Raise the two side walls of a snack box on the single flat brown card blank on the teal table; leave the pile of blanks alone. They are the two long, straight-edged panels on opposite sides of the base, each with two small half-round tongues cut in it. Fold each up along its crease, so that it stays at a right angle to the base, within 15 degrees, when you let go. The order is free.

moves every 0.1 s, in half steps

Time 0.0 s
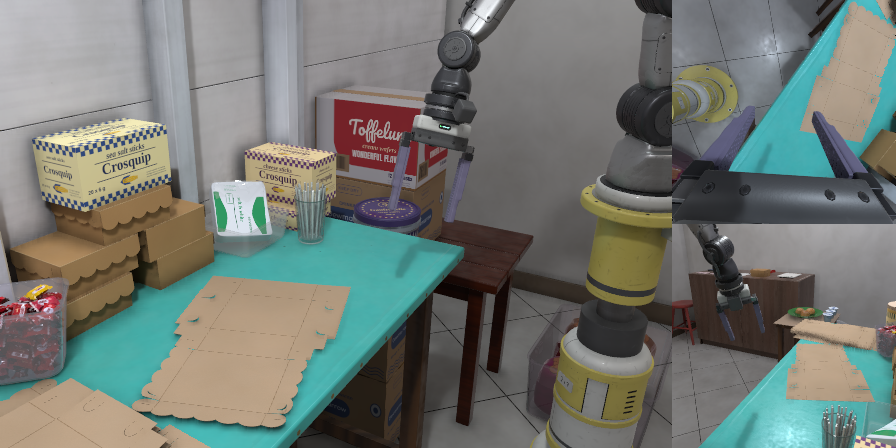C522 R532583467479595477402479498080e590466484

hold
R477508497503504508500
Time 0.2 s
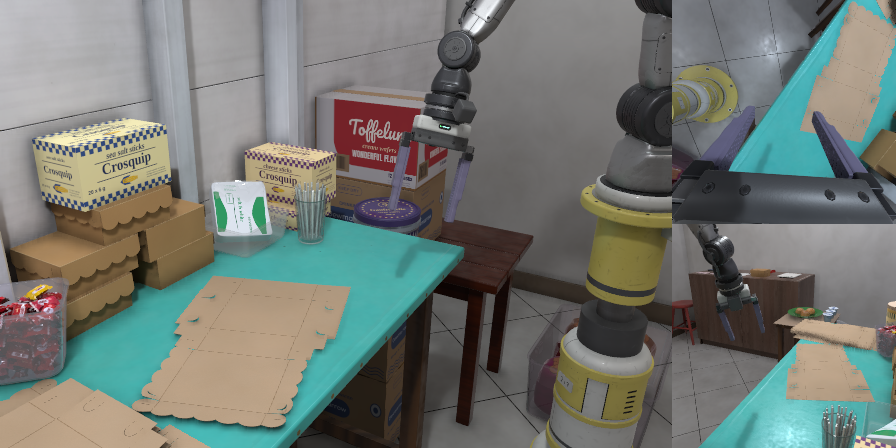C522 R532583467479595478403478499080e590466484

R443522493507512521500
R420536489507516525500
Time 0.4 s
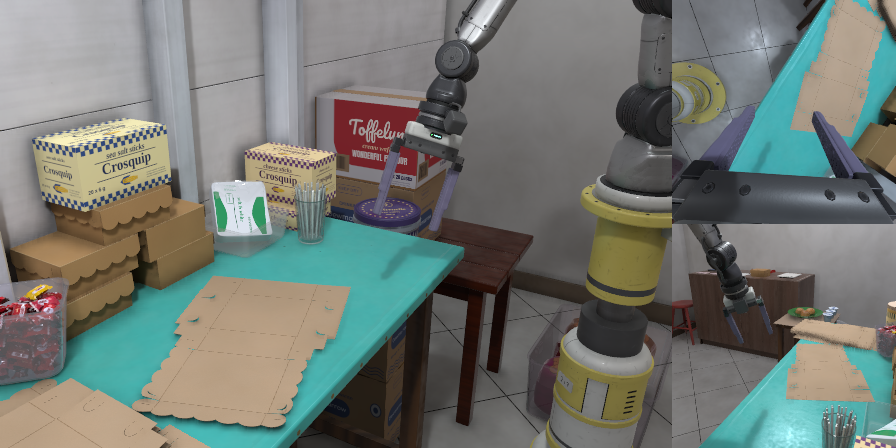C522 R524586466469593482405469503080e588468483

R412548490507518523500
R418552492508516515500
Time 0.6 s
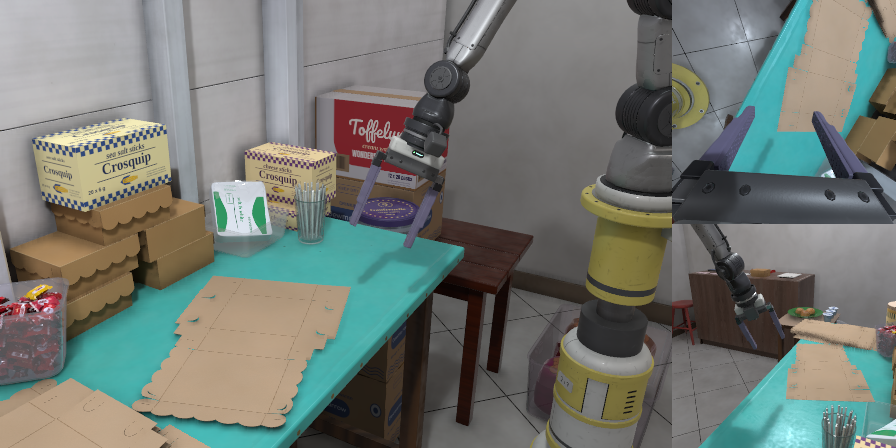C522 R515592465461591486408462508080e582473480

R437546492504512503500
R449542492504510498500
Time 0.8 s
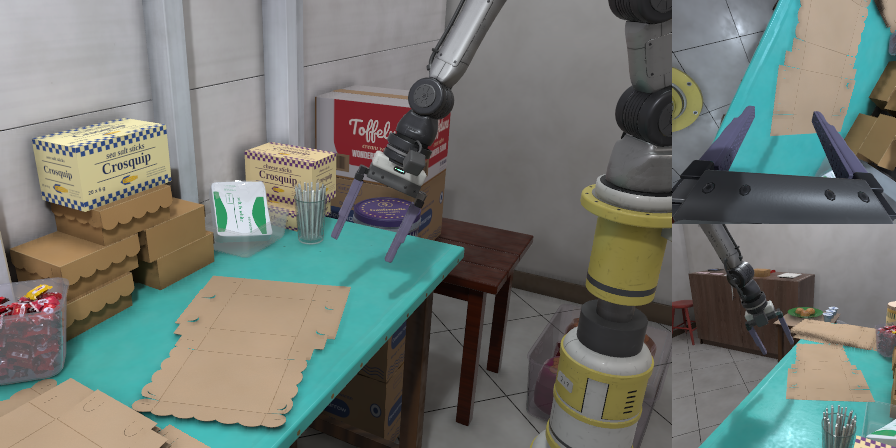C522 R508597465461591490408462512080e573477478

R457538493503508496500
R469530496502504496500
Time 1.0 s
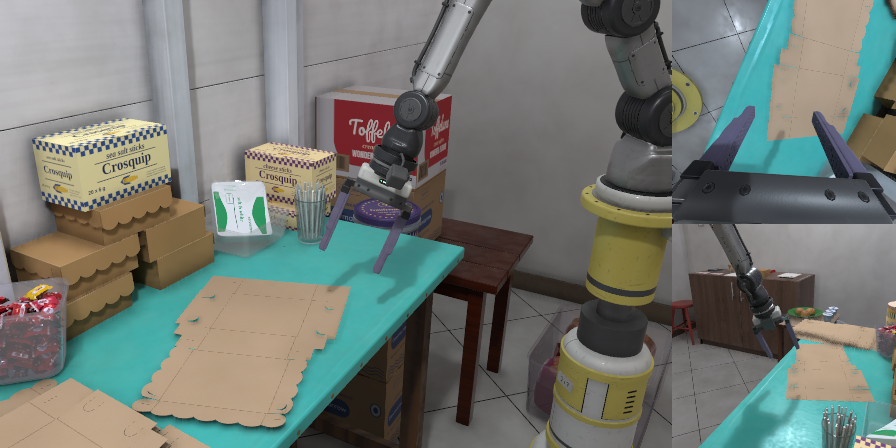C522 R504602464462592492408464513080e565480476

R479522496501502494500
R485518496501502494500
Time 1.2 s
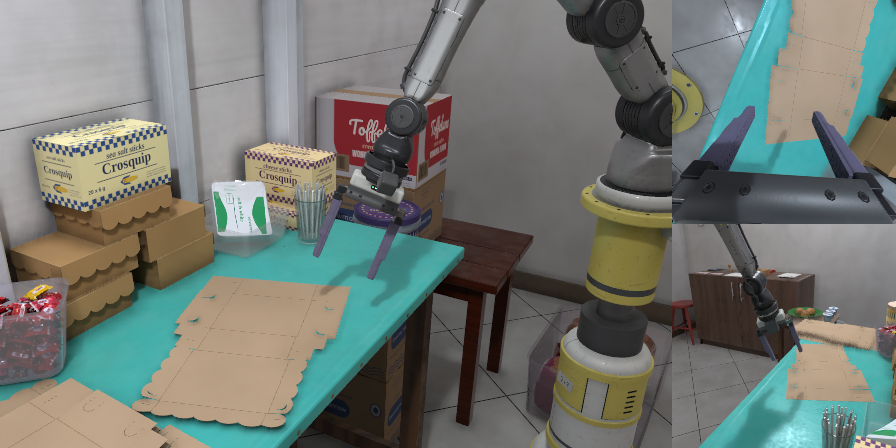C522 R502604464464593492407466514080e561481475

R485518496503502494500
R485518496503502492500
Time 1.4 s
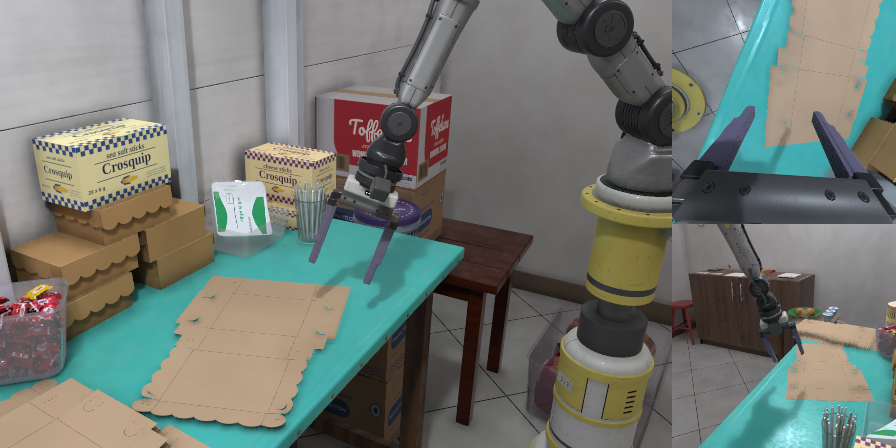C522 R501605463466594492407467514080e558483474

R486520498503504492500
R486520500503504494500
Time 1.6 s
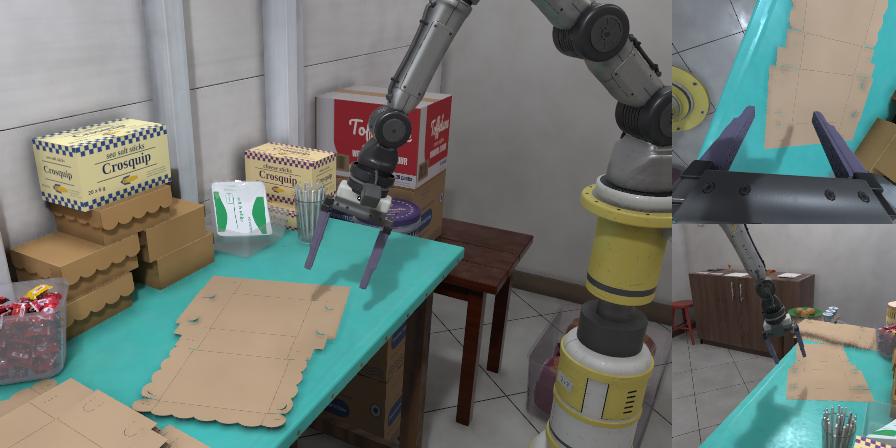C522 R499608463470595494406471515080e556486474

R486522498501502492500
R481536496502502482500
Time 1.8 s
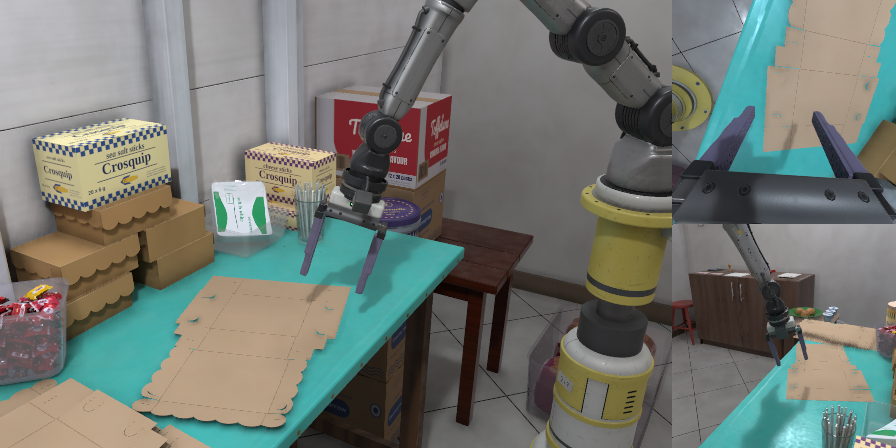C522 R497611463474596495404475516080e554488473

R475554497506504469500
R479560496508504465500
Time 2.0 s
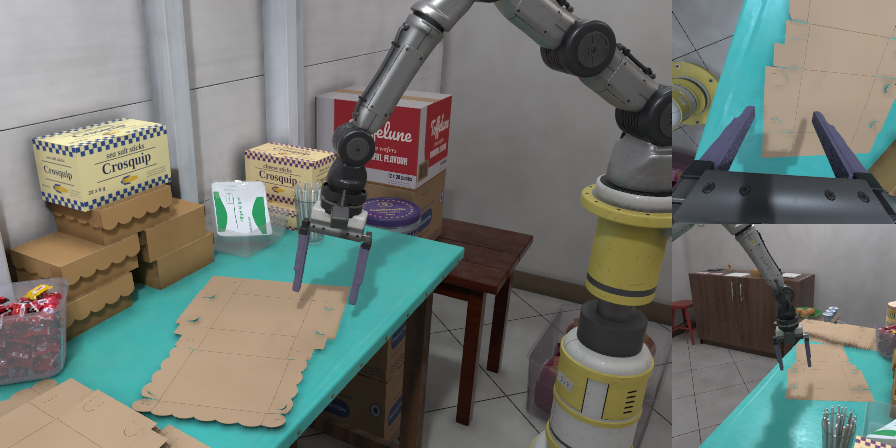C522 R495618462487599498402487517080e549496472

R485552496506502465500
R492532499503500477500
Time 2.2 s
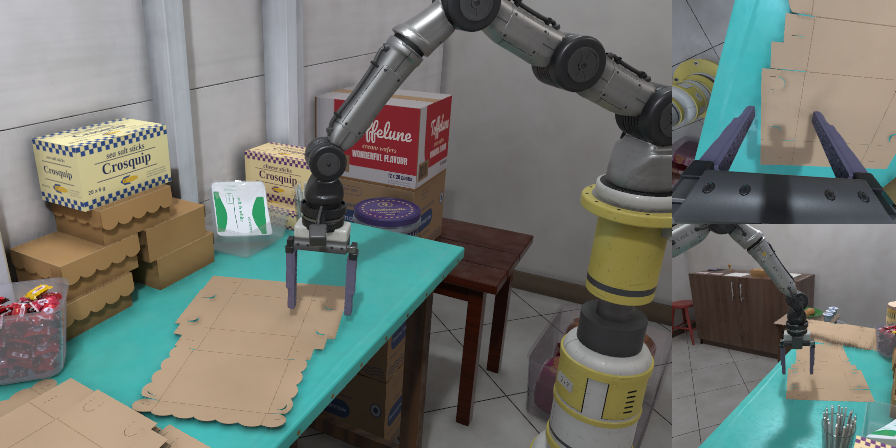C522 R493623462499600500402499517080e544505471

hold
R500500500
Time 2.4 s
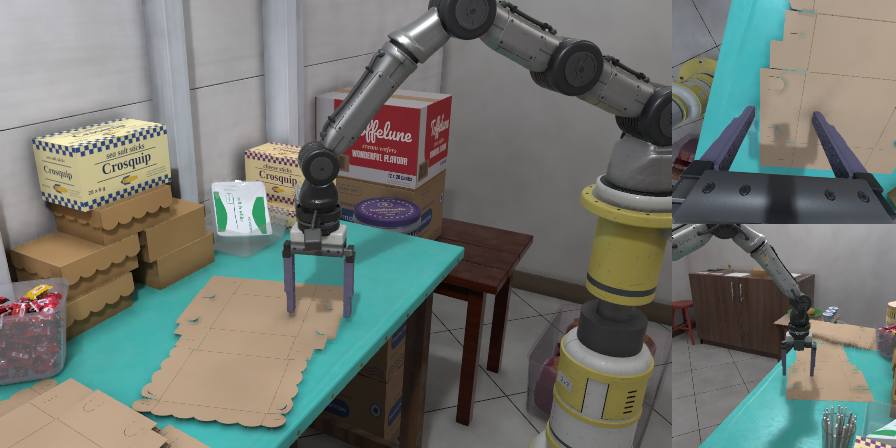C522 R493623462500600500401500517080e543508471

hold
hold
R500504500
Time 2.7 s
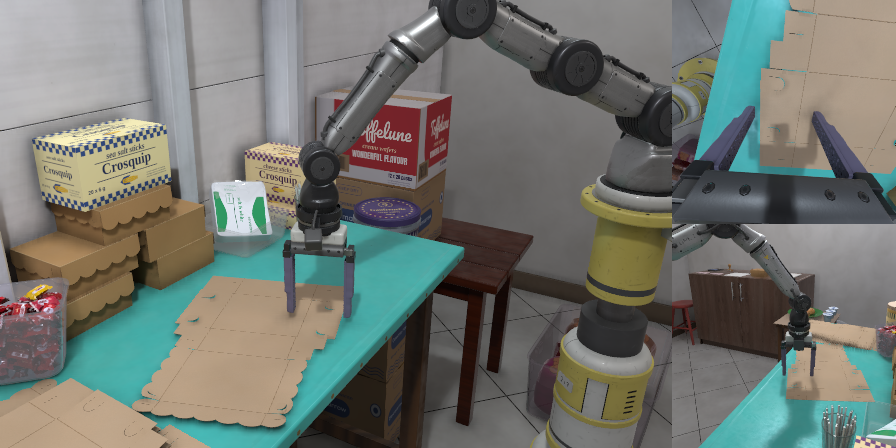C522 R493623462500600500401500517080e543507471

R498510500
R498512500
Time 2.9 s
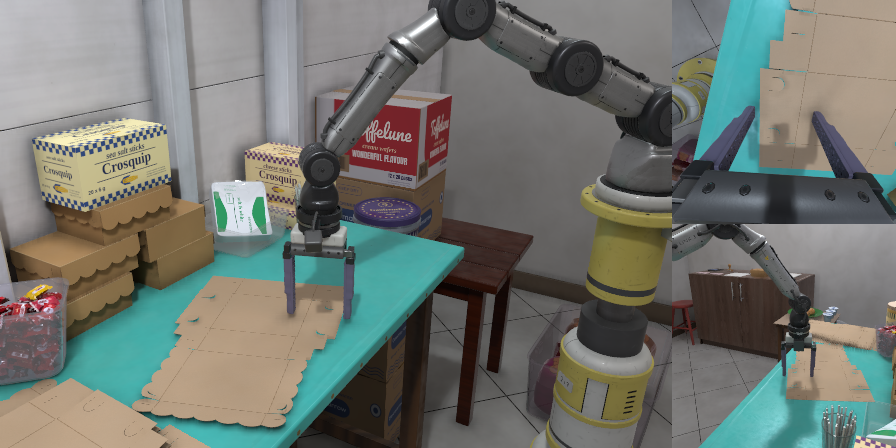C522 R493624462500600500401500517080e542508471

R498510500
R500510500
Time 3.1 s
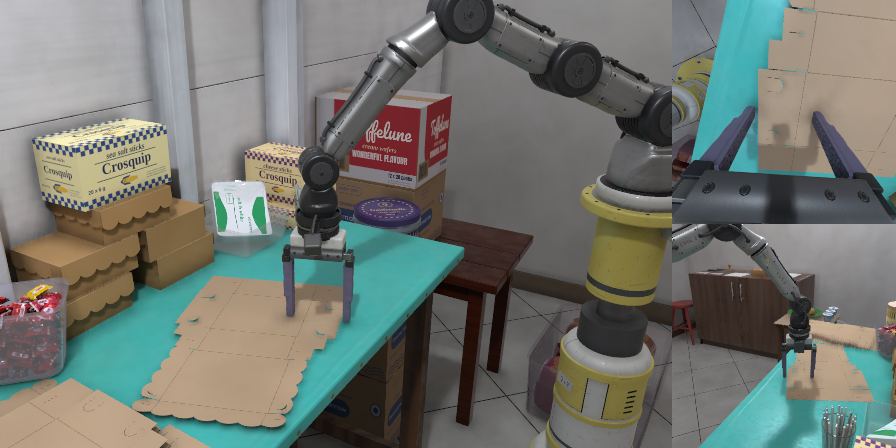C522 R493625462500600500401500517080e542509471

R500510500
R500504500500500498500
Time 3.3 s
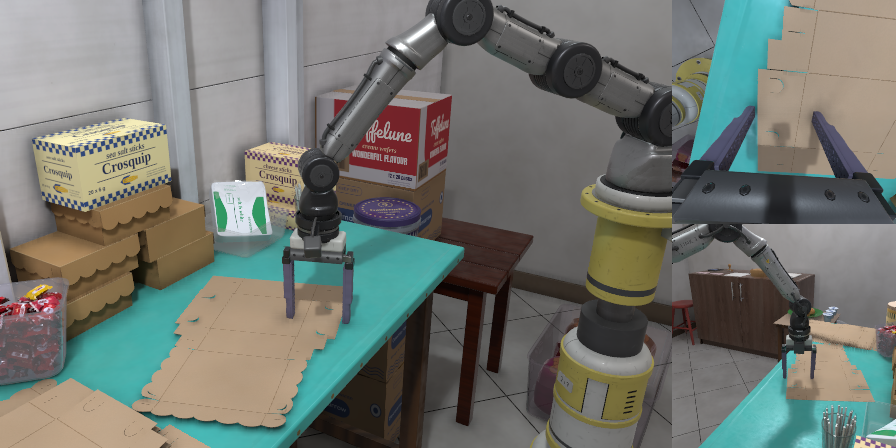C522 R493626462500600500401500517080e542510471

hold
R504504502500500496500
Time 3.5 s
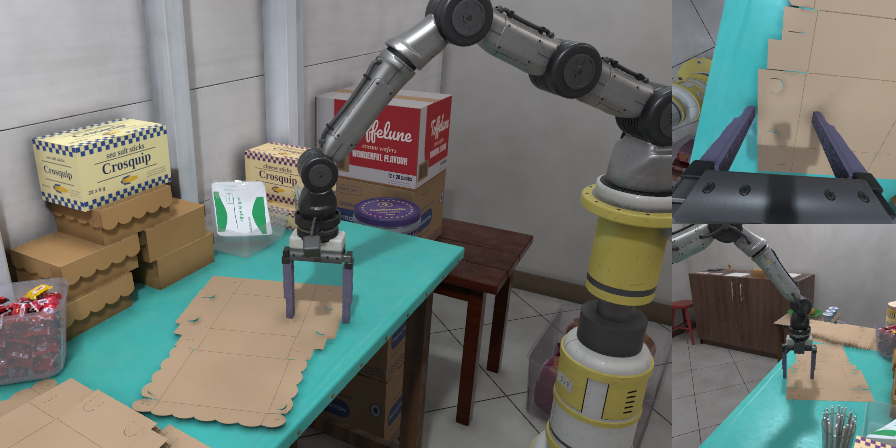C522 R493626462500600500401500517080e542510471

R511504505
R521504510
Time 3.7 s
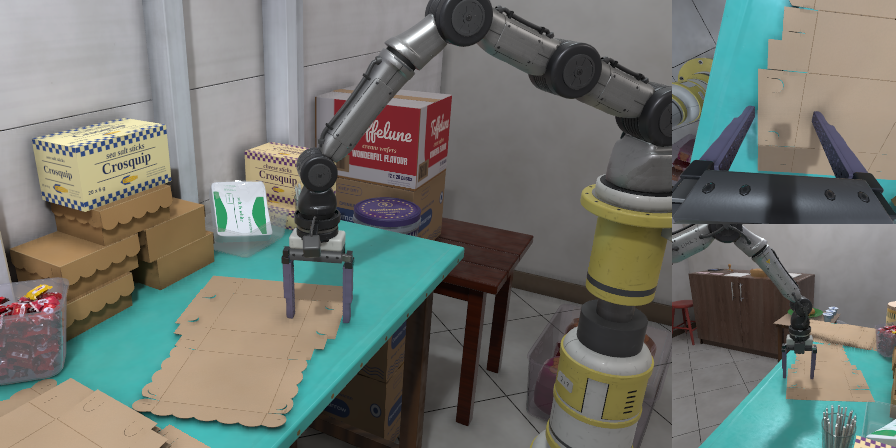C522 R493626462501600500401501517080e542510471

R530504513500500498500
R536504516
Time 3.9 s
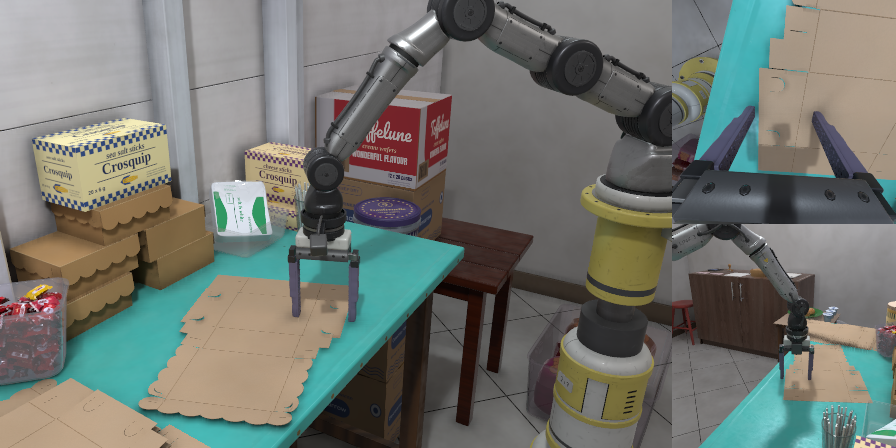C522 R496626464501600500401501517080e542508472

R543504519
R545504521
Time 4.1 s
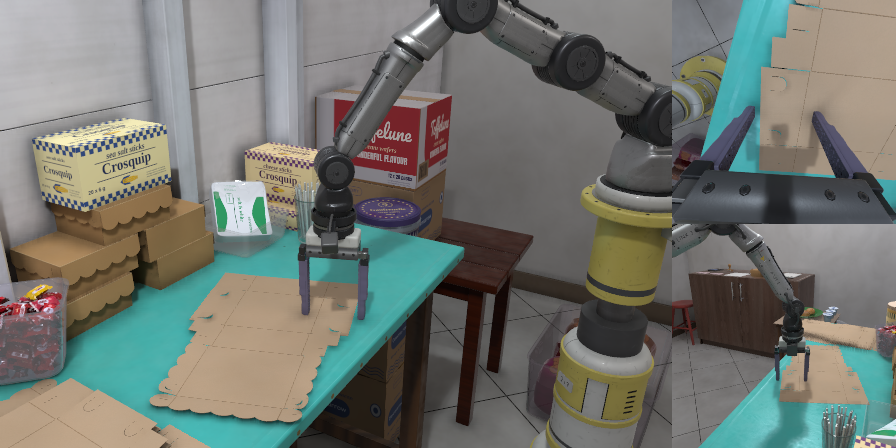C522 R500626465500600500401500517080e544505473

R547504521
R547504521
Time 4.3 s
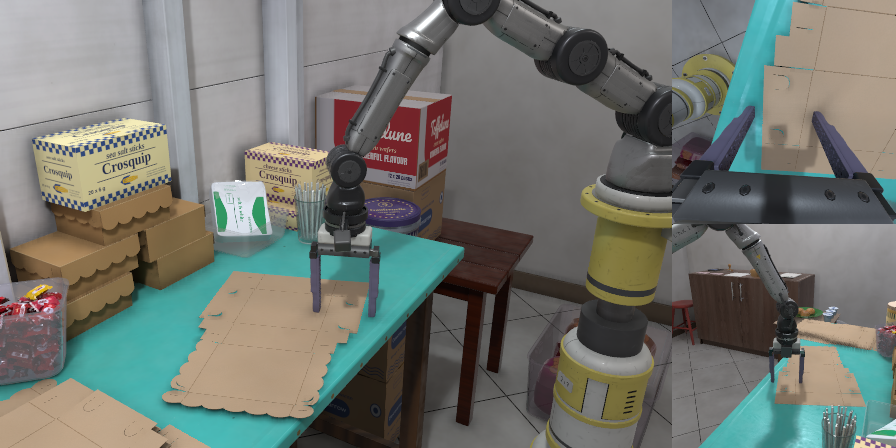C522 R505626468500600500401500517080e545503474

R543504521
R538504518
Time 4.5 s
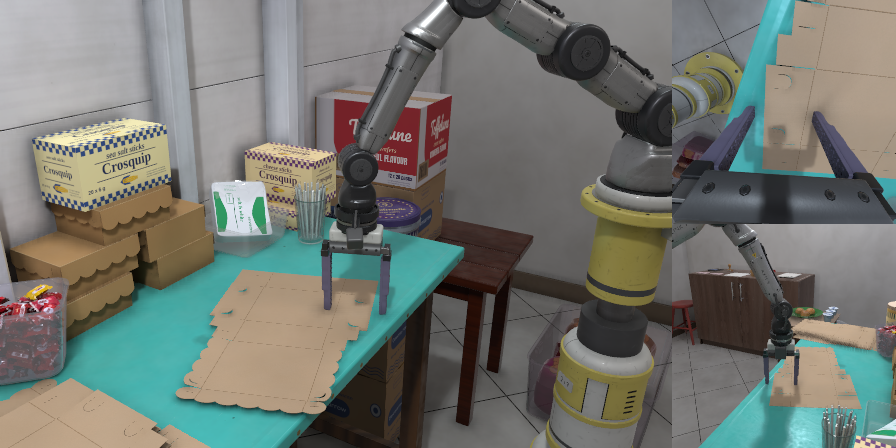C522 R509626470500600500401501517080e546500475

R534504516
R528504513
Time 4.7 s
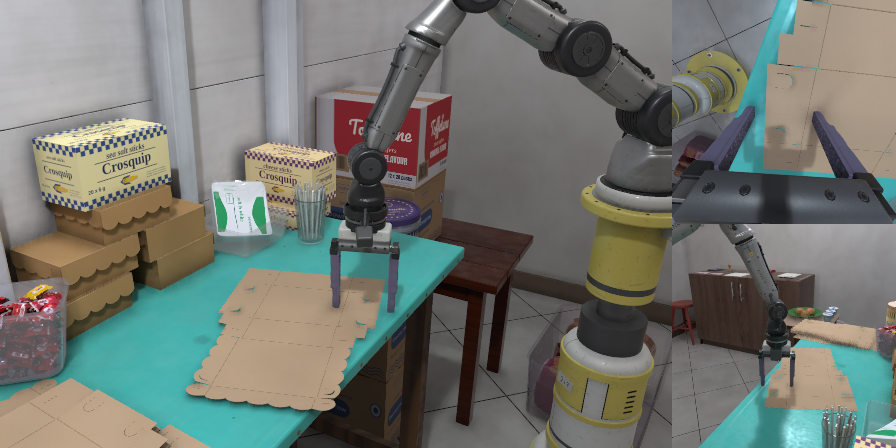C522 R512626471500600500401500517080e547499476

R519504508
hold
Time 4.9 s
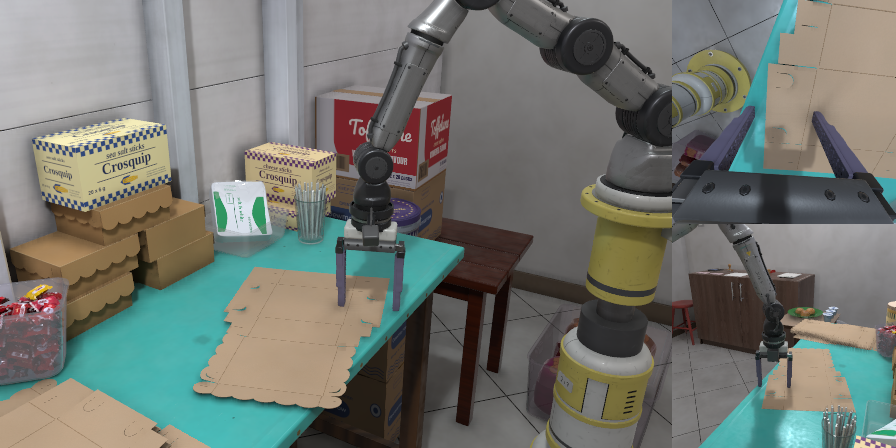C522 R514626472500600500401500517080e547498476

R506504501
hold
hold
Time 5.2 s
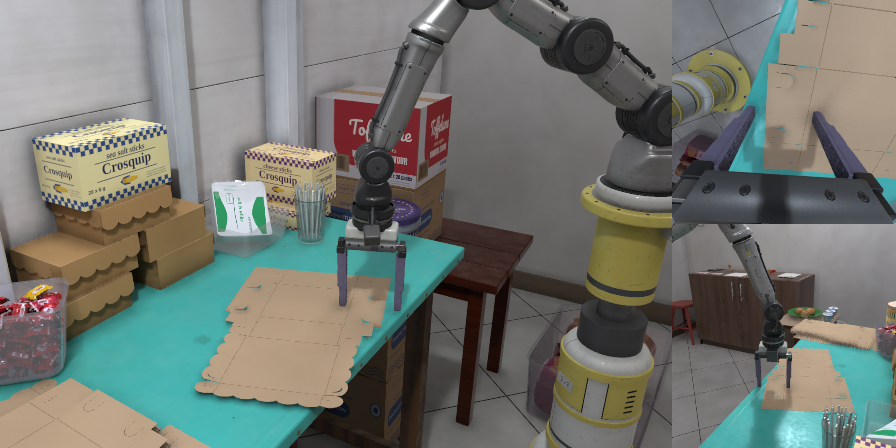C522 R514626472501600500401501517080e547498476

R500500498500502500500
R496496497
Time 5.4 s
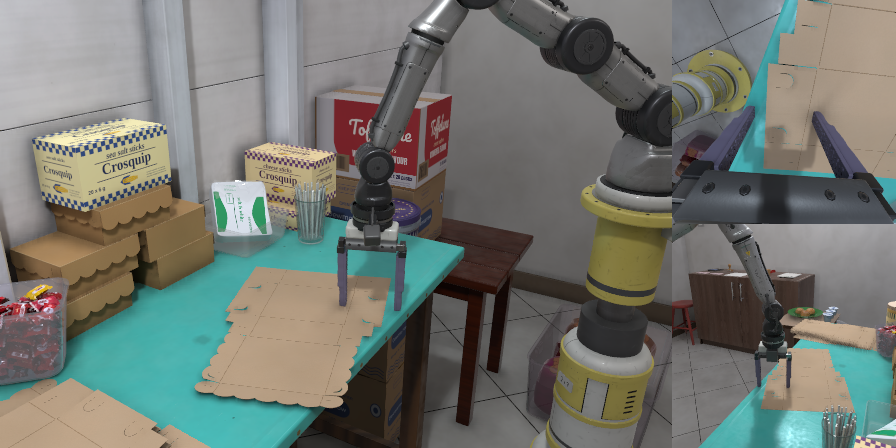C522 R515626472500600500402500517080e547498476

R487496493500502502500
R479498492500502504500
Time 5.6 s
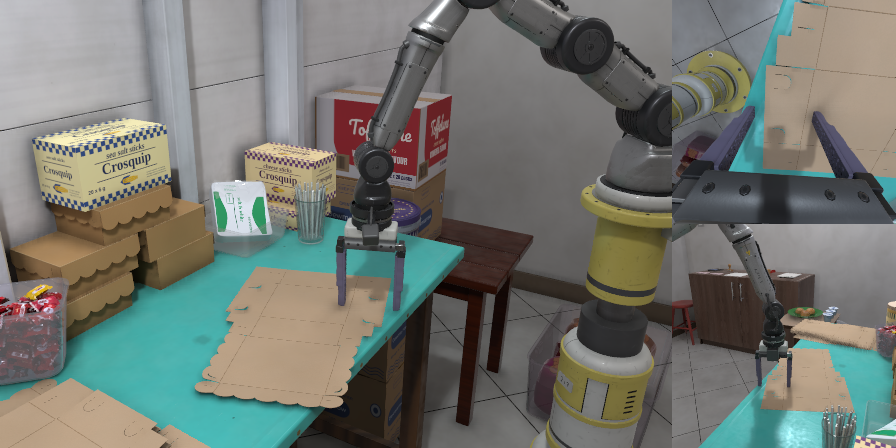C522 R513626472500600500402500518080e547498476

R485502494
R494506499500500502496
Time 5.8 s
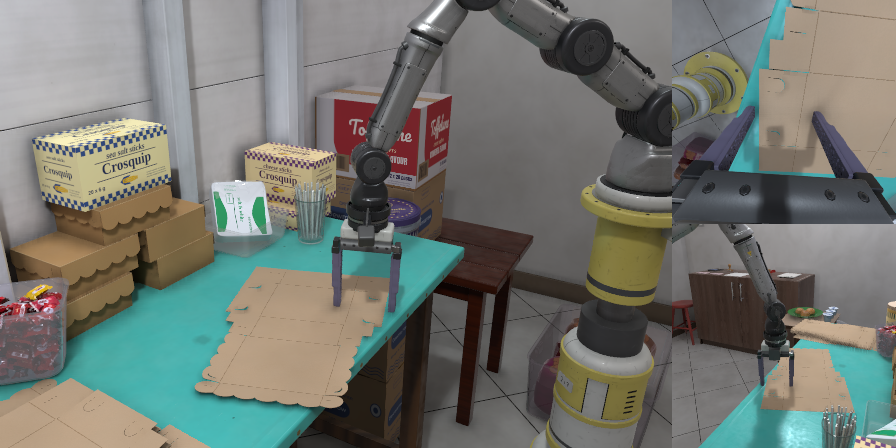C522 R512626471499600500402499518080e547499475

R498508500
hold
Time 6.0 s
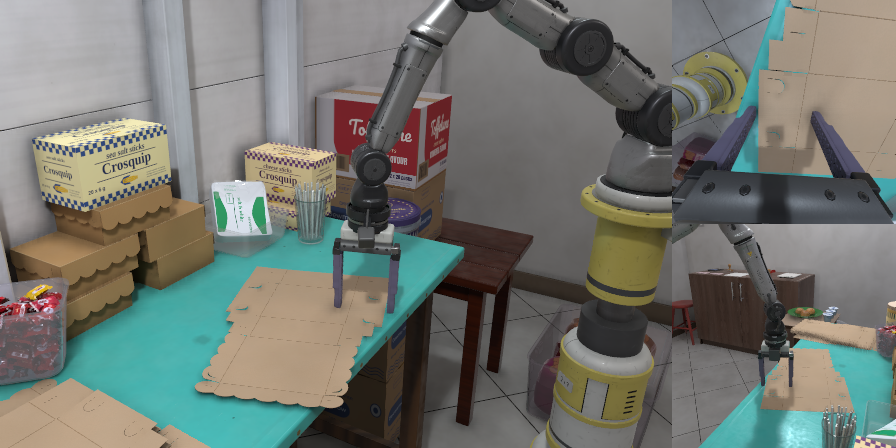C522 R512626471499600500402499518077e547499475

R498508500500500500496
hold
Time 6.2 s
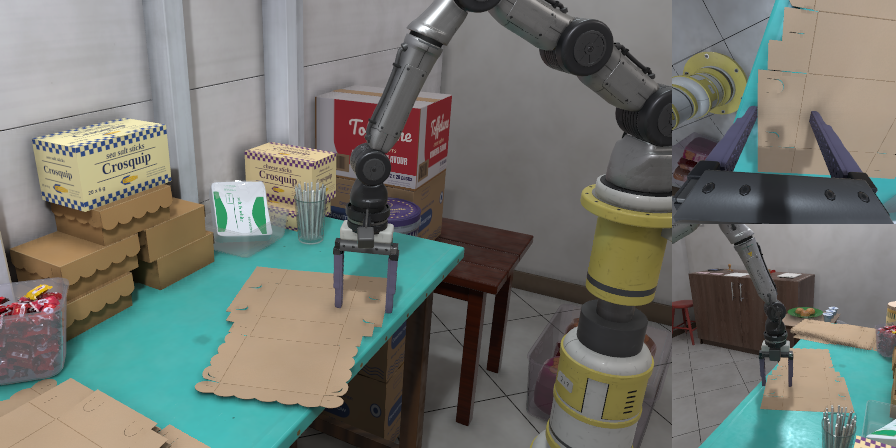C522 R512626471499600500402499518073e547499475

R498506500500500500497
R498506500500500498500
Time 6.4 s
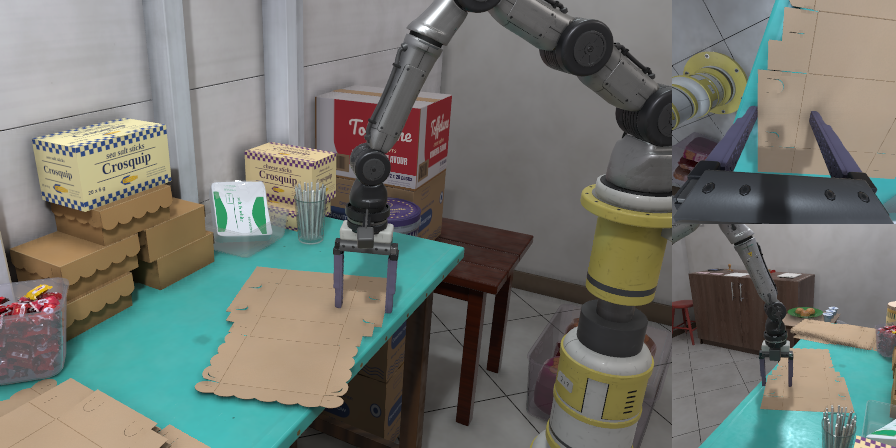C522 R512626471499600500402499518073e547499475

R496504500499500492494
R496502502499500488500
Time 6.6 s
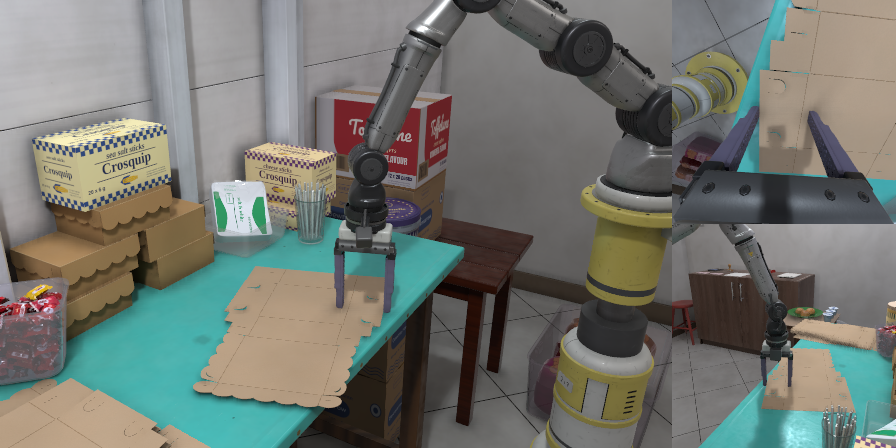C522 R511626471501600500402501518067e546500476

R496500502496500484495
R498500502496500480500
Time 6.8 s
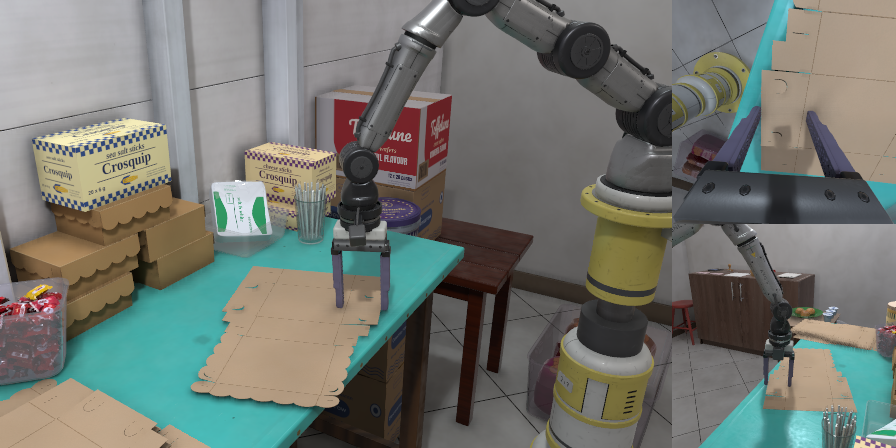C522 R511625471506600499402507518062e545501476

R498498500495500476497
R498498500495500474500
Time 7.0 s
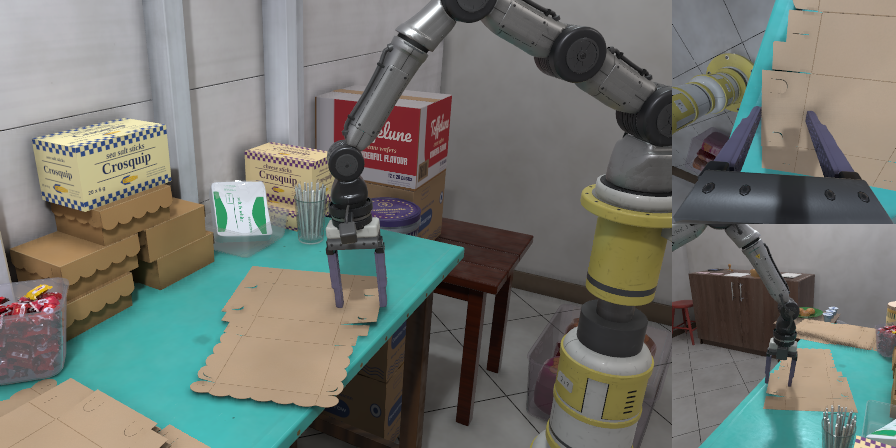C522 R511625471512599498402513518062e544503477

R498500500496500480500
R500502500499500490500
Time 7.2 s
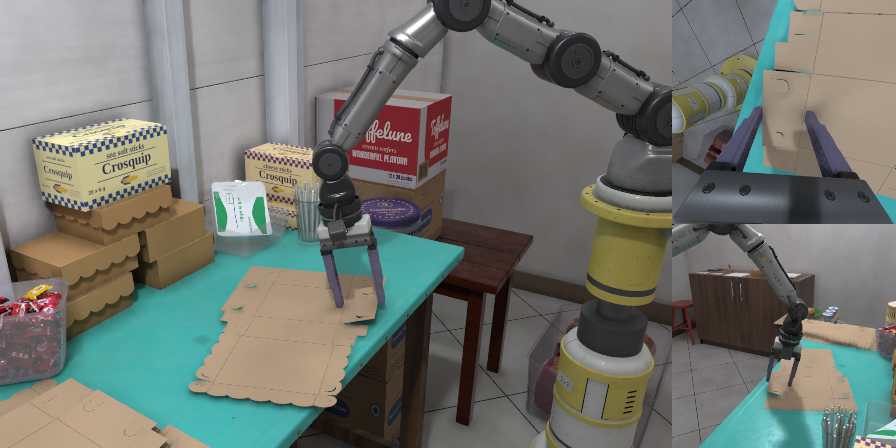C522 R510624471522597495404523518059e542506478

hold
R500506500
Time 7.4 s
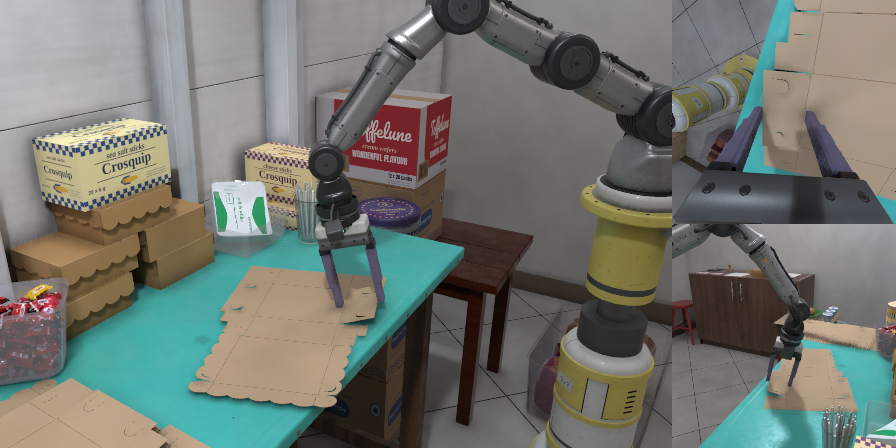C522 R510624471523597495405524518059e542507478

hold
R504504500501500508513
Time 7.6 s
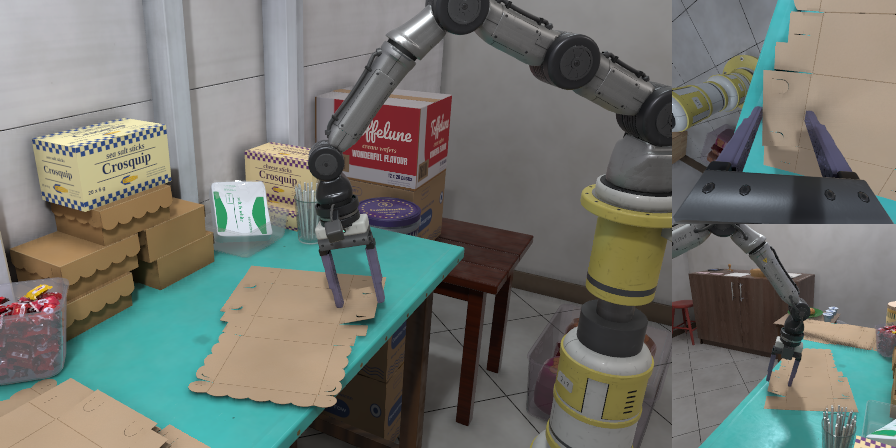C522 R510624471523597496404523518059e542507478

R512502499504500520500
R504504500505500528515
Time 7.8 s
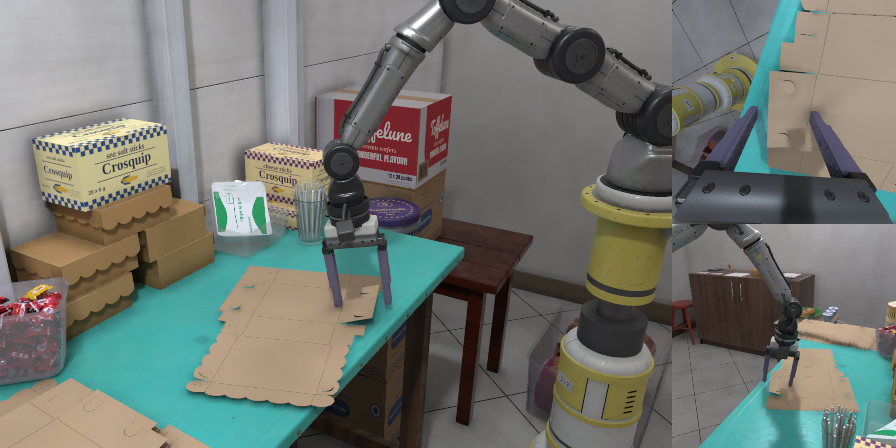C522 R512624471514599498403514518079e544503477

R486510504506500530500
R480512502505500524496
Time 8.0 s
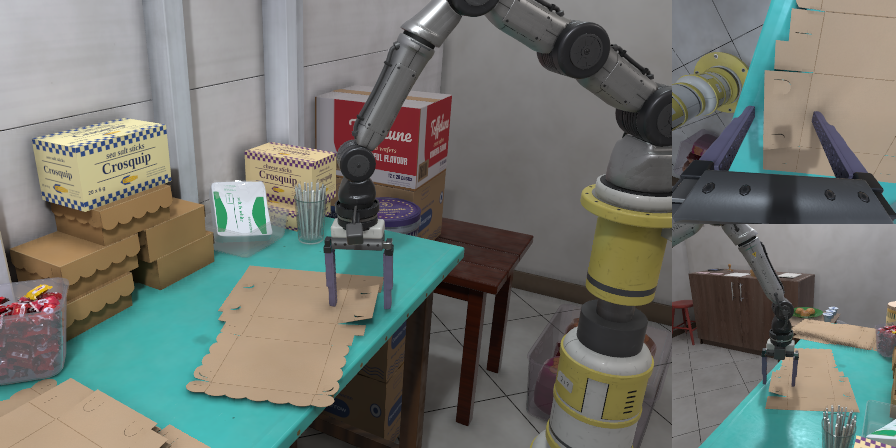C522 R510625471503600500402503518080e546500476

R490512501501500512500
R498508500
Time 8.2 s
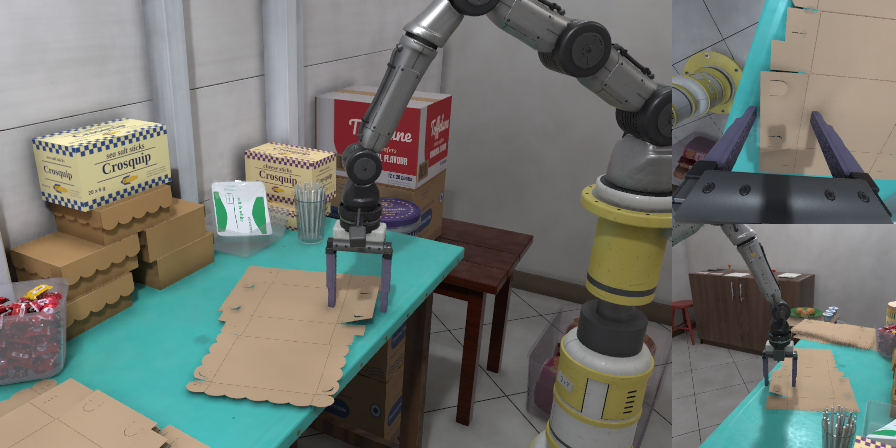C522 R509626471500600500402500518075e546500476

hold
R498506500500500500497
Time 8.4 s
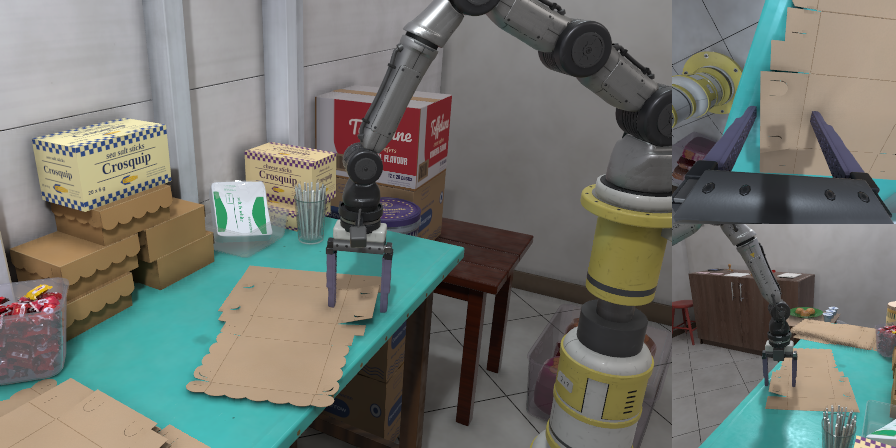C522 R509626471499600500402499518075e546500476

hold
R500504500499500492497
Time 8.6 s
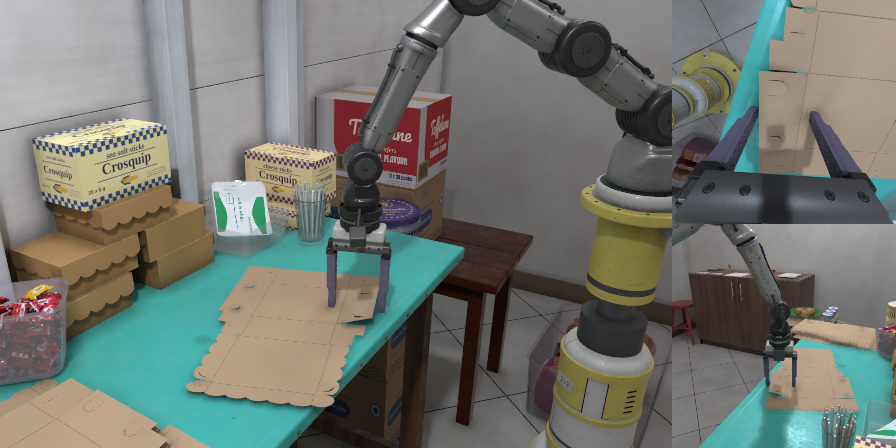C522 R509626471499600500402499518069e546500476

R498500500497500478500
R500496502494500468497
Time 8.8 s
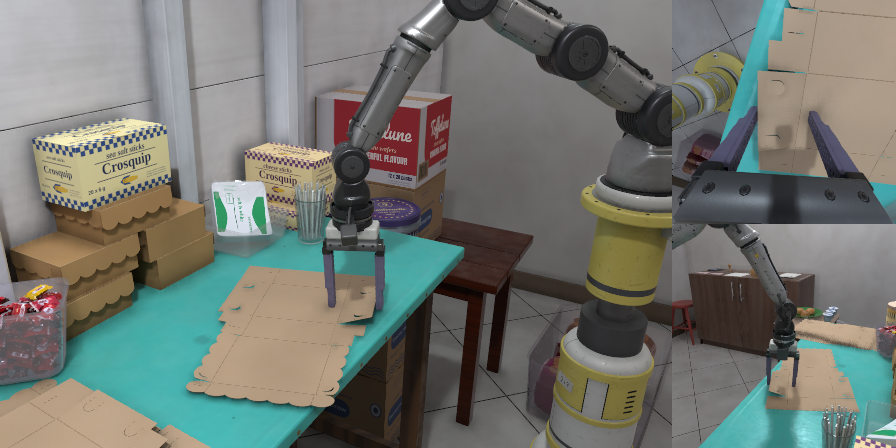C522 R508625471509600499402509518068e545502476

R498494502492500465500
R498494502493500461495
